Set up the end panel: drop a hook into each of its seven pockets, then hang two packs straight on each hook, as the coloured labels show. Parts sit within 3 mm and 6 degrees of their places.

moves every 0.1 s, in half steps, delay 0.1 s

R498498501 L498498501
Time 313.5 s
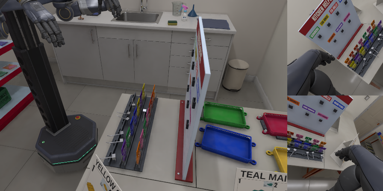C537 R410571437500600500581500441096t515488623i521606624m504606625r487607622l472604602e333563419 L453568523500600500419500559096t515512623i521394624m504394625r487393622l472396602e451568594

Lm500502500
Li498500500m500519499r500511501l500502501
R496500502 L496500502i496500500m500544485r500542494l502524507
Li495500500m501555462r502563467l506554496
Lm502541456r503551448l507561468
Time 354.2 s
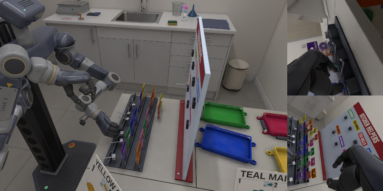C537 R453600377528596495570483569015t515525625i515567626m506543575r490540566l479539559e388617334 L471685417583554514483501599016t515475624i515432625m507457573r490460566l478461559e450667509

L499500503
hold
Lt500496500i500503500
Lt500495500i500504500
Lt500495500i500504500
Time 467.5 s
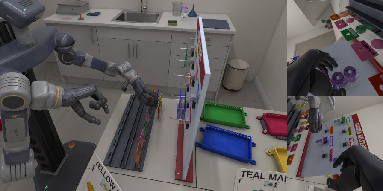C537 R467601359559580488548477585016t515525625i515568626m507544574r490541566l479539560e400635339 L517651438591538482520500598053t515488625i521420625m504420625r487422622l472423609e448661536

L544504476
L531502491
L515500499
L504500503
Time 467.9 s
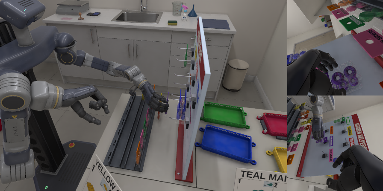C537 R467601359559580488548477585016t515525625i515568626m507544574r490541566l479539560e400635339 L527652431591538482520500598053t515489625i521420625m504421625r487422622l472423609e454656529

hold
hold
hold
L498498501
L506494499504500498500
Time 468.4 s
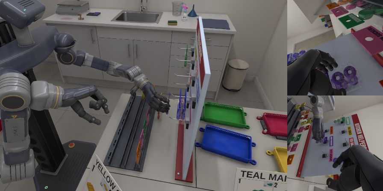C537 R467601359559580488548477585016t515525625i515568626m507544574r490541566l479539560e400635339 L528652431591537481520500598053t515489625i521420625m504421625r487422622l472423609e454656529

L513490498509502496500
L516494497509502496500
L521500497
L522504496502500499500
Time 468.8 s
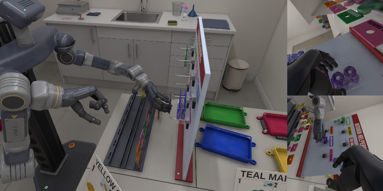C537 R467601359559580488548477585016t515525625i515568626m507544574r490541566l479539560e400635339 L531651430591536482521495598053t515489625i521420625m504421625r487422622l472423609e456653528

L522506496
L522506496
L521504497
L513504500
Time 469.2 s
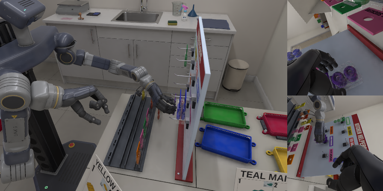C537 R467601359559580488548477585016t515525625i515568626m507544574r490541566l479539560e400635339 L536652429592536483521494598053t515489625i521420625m504421625r487422622l472423609e458651526

L504504503
hold
hold
hold
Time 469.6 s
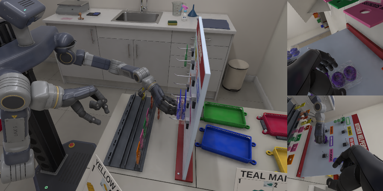C537 R467601359559580488548477585016t515525625i515568626m507544574r490541566l479539560e400635339 L538653428592536483521494598053t515489625i521420625m504421625r487422622l472423609e458650525

Lt500499500i500501500
Lt501500500i500501500m500501500
Lt500502500i500498500m500498500r500498500l500498500
Lt500503500i500497500m500497500r500497500l500497500
Lt500504500i500495500m500495500r500495500l500495500
Lt500502500i500496500m500495500r500494500l500492500
Lr500495500l501494500
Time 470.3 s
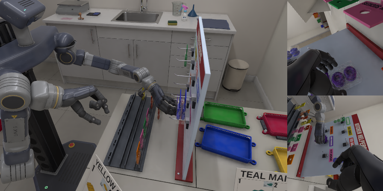C537 R467601359559580488548477585016t515525625i515568626m507544574r490541566l479539560e400635339 L538653428592536483521494598061t515492625i521416626m504417625r487418622l472419609e458650525

L498498501
L490498503e501496506
L475498508l500499500
L459498511
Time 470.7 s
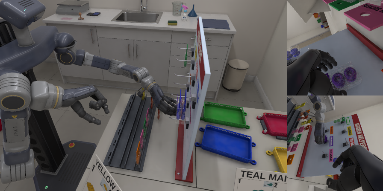C537 R467602359559580488548477585016t515525625i515568626m507544574r490541566l479539560e400635339 L537653429592536483521494598063t515493625i521415626m504414625r487414622l473414609e458650526

L444496509
L443482492499500498500l499499500
L454460460497500495500
L466444434497500493500
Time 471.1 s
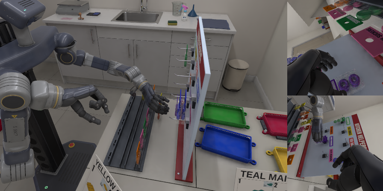C537 R467601360559580488548477585016t515525625i515568626m507544574r490541566l479539560e400635339 L527652429592536482521494598063t515493625i521415626m504414625r487414622l473413609e455654528

L474436424496500491500l500499500
L479434421496498491500
L479434421496498491500
L478434422494500492500
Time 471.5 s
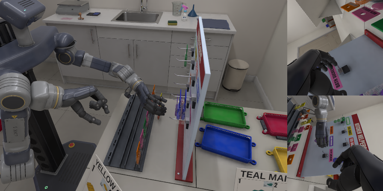C537 R467602359559580488548477585016t515525625i515568626m507544574r490541566l479539560e400635339 L521637411594529482520496598063t515493625i521415626m504414625r487414622l472411609e460650515

L477436425494500492500
L478436424496500491500
L478434424496500491500
L486440429497500493500
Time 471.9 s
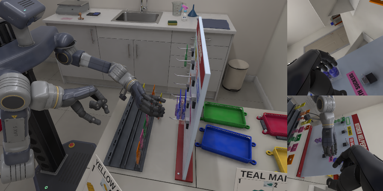C537 R467601359559580488548477585016t515525625i515568626m507544574r490541566l479539560e400635339 L517623393596523482519498598063t515493625i521415626m504414625r487414622l472411609e462642499

L499450438497500493500
L513464458
L523482480
L522494496
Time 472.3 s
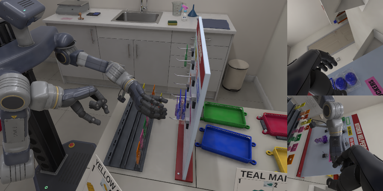C537 R467602359559580488548477585016t515525625i515568626m507544574r490541566l479539560e400635339 L518613381596519482519499598063t515493625i521415626m504414625r487414622l472411609e461633485

hold
hold
hold
L499500503499500498500
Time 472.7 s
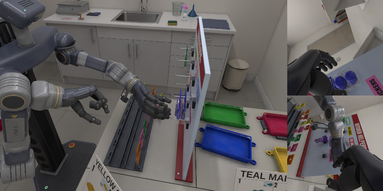C537 R467601359559580488548477585016t515525625i515568626m507544574r490541566l479539560e400635339 L520613380596519481519499598063t515493625i521415626m504414625r487414622l472411609e461632484

L499500503
hold
L504498503
L516498501500502500500
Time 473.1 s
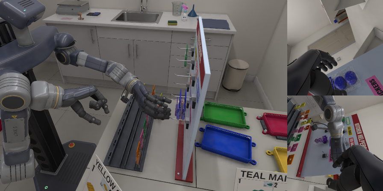C537 R467601359559580488548477585016t515525625i515568626m507544574r490541566l479539560e400635339 L521613380597518481519499598063t515493625i521415626m504414625r487414622l472411609e461632484

L524498499e502484499
L526498498
L523496498
L521496497
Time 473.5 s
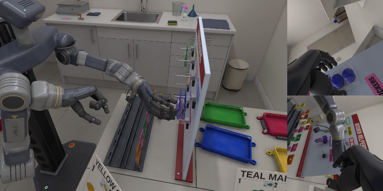C537 R467601359559580488548477585016t515525625i515568626m507544574r490541566l479539560e400635339 L526613380596518481520499598063t515493625i521415626m504414625r487414622l472411609e461630484

L515498499
hold
hold
hold
hold
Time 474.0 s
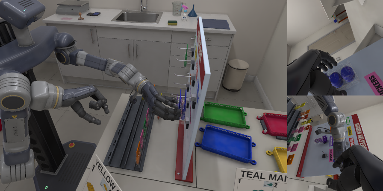C537 R467601359559580488548477585016t515525625i515568626m507544574r490541566l479539560e400635339 L529613379596518481520499598063t515493625i521415626m504414625r487414622l472411609e461628482

Lt500495500i500504500m500503500r500504500
hold
Li500504500m500503500
Lt500498500i500502500m500503500r500502500
Lr500502500
Lt500498500i500502500
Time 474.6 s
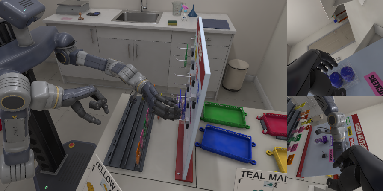C537 R467601359559580488548477585016t515525625i515568626m507544574r490541566l479539560e400635339 L529613379596518481520499598055t515488625i521419626m504418626r487418622l472411609e461628482

hold
hold
Lt500499500
Lt500500499i499501500
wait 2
L495496503t501497500
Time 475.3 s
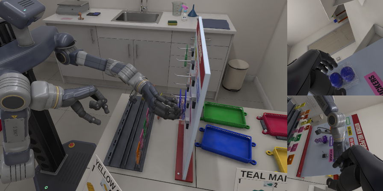C537 R467601359559580488548477585016t515525625i515568626m507544574r490541566l479539560e400635339 L529613379596518481520499598055t515489624i520419626m504419626r487419622l472411609e461628482

L493494503499500503500t501495500i501500500
L495492503500500504500
L495494504500502504500t500496501i501499500
L495500504i501500500m499502500
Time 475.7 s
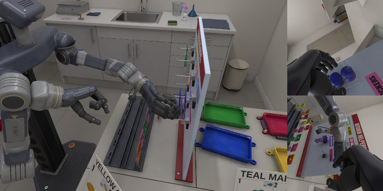C537 R467601359559580488548477585016t515525625i515568626m507544574r490541566l479539560e400635339 L528612379596520480520500598053t516487624i521419626m504419626r487419622l472411609e461627482

L497504504t499497501
Li500501500m499503499r501500500
Lt498498499i499502499
hold
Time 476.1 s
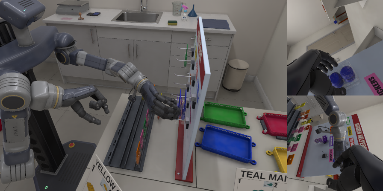C537 R467601359559580488548477585016t515525625i515568626m507544574r490541566l479539560e400635339 L528613379596521480521500598053t516487625i522418626m503419625r488419622l472411609e461628483

hold
hold
hold
L498498505
hold
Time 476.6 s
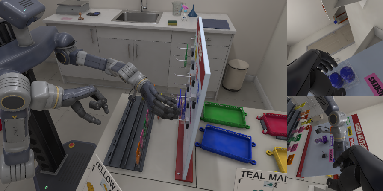C537 R467601359559580488548477585016t515525625i515568626m507544574r490541566l479539560e400635339 L528613379596521480521500598053t515488624i521419625m503420625r488419622l472411609e461628483

hold
hold
L496496502499500498500
L496494502500500496500
L498496501500500496500
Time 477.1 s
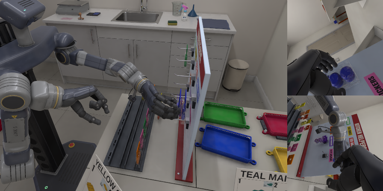C537 R467601359559580488548477585016t515525625i515568626m507544574r490541566l479539560e400635339 L528613379596521480521500598053t515488624i521419625m503420625r488419622l472411609e461628483

L498496501500500496500
L498500501
L497502504
hold
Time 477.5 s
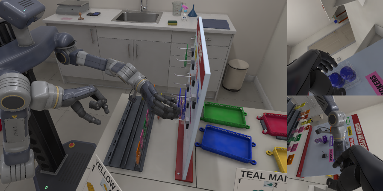C537 R467601359559580488548477585016t515525625i515568626m507544574r490541566l479539560e400635339 L528613379596518480521499598053t515488624i521419625m503420625r488419622l472411609e461628483

hold
hold
Lt500499500m501500500
hold
Lt500501500i500499500m500499500r500499500l500499500
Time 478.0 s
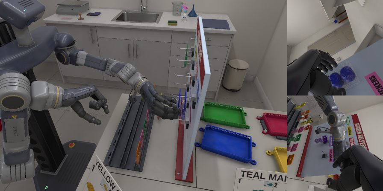C537 R467601359559580488548477585016t515525625i515568626m507544574r490541566l479539560e400635339 L528613379596518480521499598053t515488624i521419625m503420625r488419622l472411609e461628483

Lt500502500i500497500m499498500r500497500
Lt500504500i500496500m499497500r500496500l500498499
L495498503i500496500m500497500r500496500l500498499
L483498506m501497500l500501500
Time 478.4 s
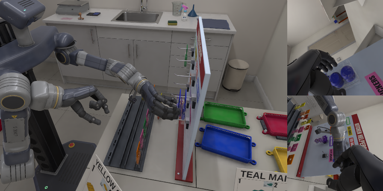C537 R467601359559580488548477585016t515525625i515568626m507544574r490541566l479539560e400635339 L528613379596518480521499598058t515490624i521417625m503418625r488417622l472410609e461628483

L469498509
L459498511
L452498512
L457498512i500500501r499499500
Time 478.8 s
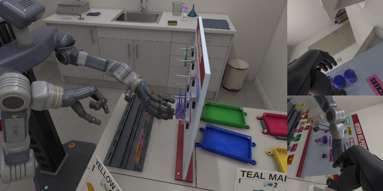C537 R467601359559580488548477585016t515525625i515568626m507544574r490541566l479539560e400635339 L522613380596518480521499598062t515492624i521414625m504415625r488414622l472411609e461631485

L467500509
L481498507l500501500
hold
hold
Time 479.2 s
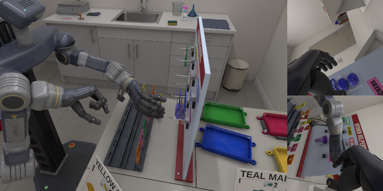C537 R467601359559580488548477585016t515525625i515568626m507544574r490541566l479539560e400635339 L516613382596518480521499598063t515492624i521414626m504415625r487414622l472411609e461633487

hold
Lt500508500i500492500m500491500r500492500l500495499
Lt500516500i500483500m500483501r500485500l500489496
Lt500518499i500484499m500482500r500482500l500487495
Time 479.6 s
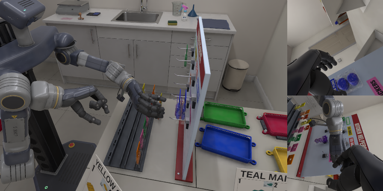C537 R467601359559580488548477585016t515525625i515568626m507544574r490541566l479539560e400635339 L516613382596518480521499598072t515496625i521409626m504410625r487409622l472408608e461633487

Lm500488499
Li500496499l499493497
Lt500502499m500498500l499495497
hold
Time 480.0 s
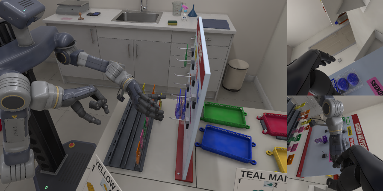C537 R467601359559580488548477585016t515525625i515568626m507544574r490541566l479539560e400635339 L516613382596518480521499598096t515511623i521396625m504394625r487394622l472398604e461633487

hold
hold
Ll500501501
Le502494504
Ll500500501e509472514
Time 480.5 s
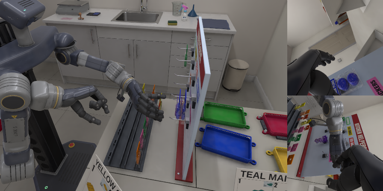C537 R467601359559580488548477585016t515525625i515568626m507544574r490541566l479539560e400635339 L516613382596518480521499598096t515512623i521394624m504394625r487394622l472396602e461633487

Le513454523
L499498503e512444521
Le510440520
Le505444515
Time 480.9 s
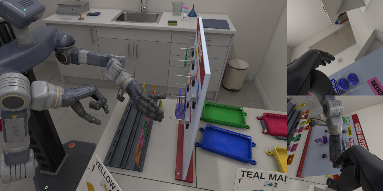C537 R467601359559580488548477585016t515525625i515568626m507544574r490541566l479539560e400635339 L516613382596517480521499598096t515512623i521394624m504394625r487394622l472397603e464625490

L497500504e503442510
Le499438512
Le495440509
hold
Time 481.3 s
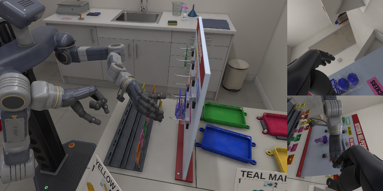C537 R467602359559580488548477585016t515525625i515568626m507544574r490541566l479539560e400635339 L516613382596517480520499598096t515512623i521394624m504394625r487394622l472397603e464612494

hold
hold
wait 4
L498500505t500498501i500502501m500501500r500501500l500501501
L494506516501500502500t500485502i500513501m500509500r500509500l500508504
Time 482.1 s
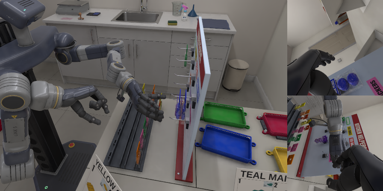C537 R467601359559580488548477585016t515525625i515568626m507544574r490541566l479539560e400635339 L515613382596518480521499598096t515512623i521394624m504394625r487394622l472397603e464608495

L490514534502500504500t500483501i500515501m500512500r500512500l500509505
L482526555503500507500i500512500m500512500r500511500l500508504
L480536572505500511500t500497500i500503500m500512500r500512500l500506502e506500568
L475540581504502513500t500496500i500505500m500505500r500505500l500505502e504500576
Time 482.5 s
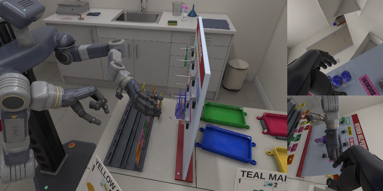C537 R467602359559580488548477585016t515525625i515568626m507544574r490541566l479539560e400635339 L513618390595522480521498598072t515495624i521410625m504407625r487407622l472407608e465609501

L474544588505502515500m500505500r500505500e499500580
L475546590507502514500t500495500i500501500m500499500
L475548590507500514500t501491500i500501500m500502500
L472548589506500513500t501500500m500502500
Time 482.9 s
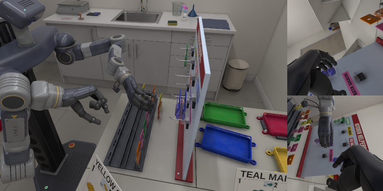C537 R467601359559580488548477585016t515525625i515568626m507544574r490541566l479539560e400635339 L508627407593531480523496597064t515492624i521413625m504412625r487413622l472411609e465609520

L472548589503500512500t500502500
L475548590503500510500
L475546590503500507500e466516585
L474548588e460518582
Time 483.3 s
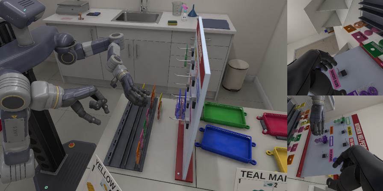C537 R467601359559580488548477585016t515525625i515568626m507544574r490541566l479539560e400635339 L502639428590540481523495597063t515492624i521414625m504414625r487413622l472412609e460613538

L474550588499500503500
L472548589
L473548591498498501500
L474550588499498498500
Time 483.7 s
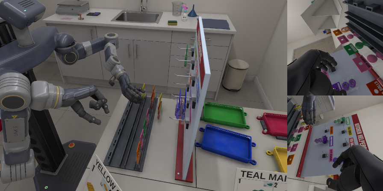C537 R467601359559580488548477585016t515525625i515568626m507544574r490541566l479539560e400635339 L496650448589541480524496597063t515492624i521414625m504414625r487413622l472412609e449620557

L474550588497498495500
L474550588496496495500
L474550588496496495500
L477550589497498495500
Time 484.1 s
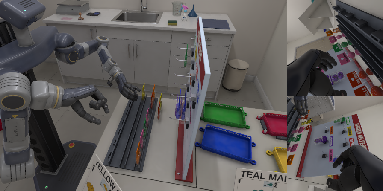C537 R467601360559580488548477585016t515525625i515568626m507544574r490541566l479539560e400635339 L491659465590538481522498598063t515492624i521414625m504414625r487413622l472412609e429631573

L481552589498498496500
L490552589
L500552587499498503500
L510548580
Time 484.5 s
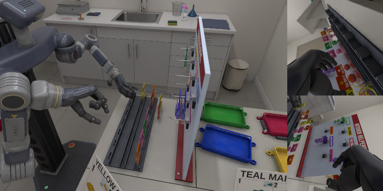C537 R467601360559580488548477585016t515525625i515568626m507544574r490541566l479539560e400635339 L487672486592535481520499598063t515492624i521414625m504414625r487413622l472412609e406632582

L514542566502500504500
L521530539
L522518514
L513508500
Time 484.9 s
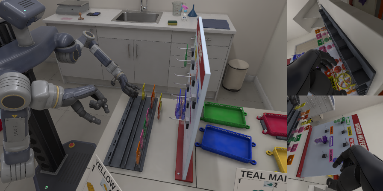C537 R467601360559580488548477585016t515525625i515568626m507544574r490541566l479539560e400635339 L491680498591537481520499598063t515492624i521414625m504414625r487413622l472412609e402626584

hold
hold
hold
hold
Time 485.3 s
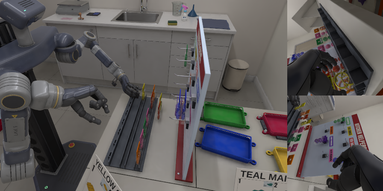C537 R467601360559580488548477585016t515525625i515568626m507544574r490541566l479539560e400635339 L492681498591537482520499598063t515492624i521414625m504414625r487413622l472412609e404627583

L500498500
hold
Le495514498
Le484528499
hold
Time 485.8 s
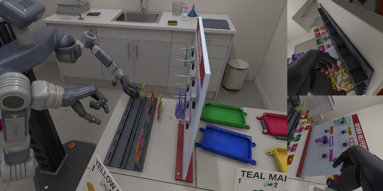C537 R467601360559580488548477585016t515525625i515568626m507544574r490541566l479539560e400635339 L493681498591537482520499598063t515492624i521414625m504414625r487413622l472412609e403628583

Le490520498
Le486526498
hold
Le489522496
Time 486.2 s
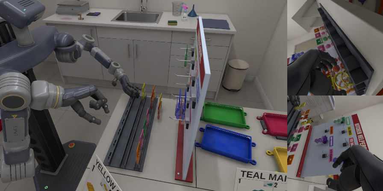C537 R467601360559580488548477585016t515525625i515568626m507544574r490541566l479539560e400635339 L493681498591537482520499598063t515492624i521414625m504414625r487413622l472412609e400633583

Le487528495
Le486530494
Le486528494
Le485532492
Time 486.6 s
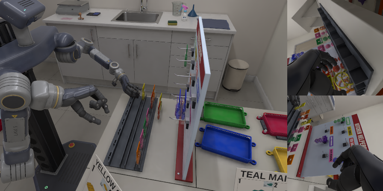C537 R467601360559580488548477585016t515525625i515568626m507544574r490541566l479539560e400635339 L493681498591537482520499598063t515492624i521414625m504414625r487413622l472412609e397639582

Le484536490
Le482542486
Le480548481
Le477556476
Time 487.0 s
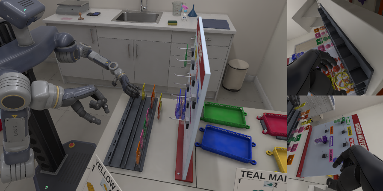C537 R467601360559580488548477585016t515525625i515568626m507544574r490541566l479539560e400635339 L493681498591537482520499598063t515492624i521414625m504414625r487413622l472412609e393647580

Le475564468
Le475570457
Le475574448
Le484556459
